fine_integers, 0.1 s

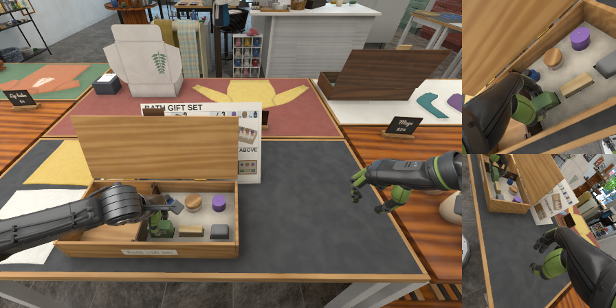R 381 -311 232, 1 1 -100, 71 70 1, 30, tips 15 24 124, 24 70 126, 6 69 125, -10 40 66, -21 39 59. L 410 202 74, -17 2 -99, -99 -1 17, 25, tips 14 -27 124, 23 -67 125, 6 -67 125, -10 -43 56, -22 -42 51. Base. Head 0 43. Camera 105 -1 638, 73 0 -68, 0 -100 0
38143,-31063,23234,12060,28941,141,3048,1485,2408,12445,2410,6976,12554,637,6936,12545,-966,3998,6558,-2107,3895,5924,41010,20230,7404,21473,-21354,-2002,2533,1379,-2690,12379,2293,-6708,12511,597,-6738,12514,-1002,-4254,5595,-2193,-4222,5114,0,0,0,3,7495

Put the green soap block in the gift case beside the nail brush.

38139,-31062,23236,12061,28941,135,3073,1482,2345,12484,2406,6971,12555,636,6930,12549,-968,4002,6574,-2093,3953,5860,41003,20177,6914,21476,-21360,-1988,1067,1578,-5002,11665,2160,-5408,12120,557,-5529,12072,-1051,-4206,5645,-2144,-4175,5142,0,-3,1,2,7487
